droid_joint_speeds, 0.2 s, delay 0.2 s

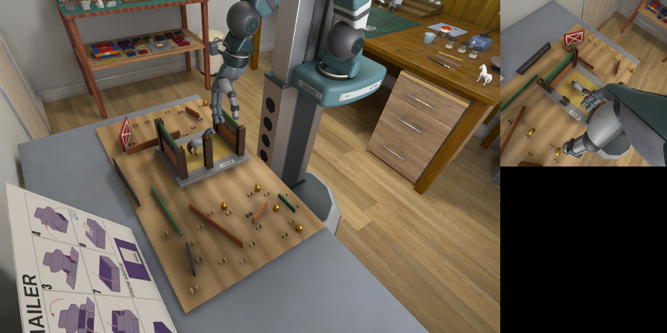R joints 90 11 121 36 93, 96 -451 196, 60 -19 -78, -80 -8 -60, 73, tips 15 3 124, 24 91 125, 6 91 126. Torso joints 607. Base. Camera 651 -785 653, -56 43 -70, 56 83 6

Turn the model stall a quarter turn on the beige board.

[0.21, -0.11, 0.12, 0.28, 0.96, 0.24, 0.000, 0.000, 0.000, 0.000, 0.000, 0.000, 0.000, 0.000, 0.000, 0.000, 0.000, 0.000, 0.00]
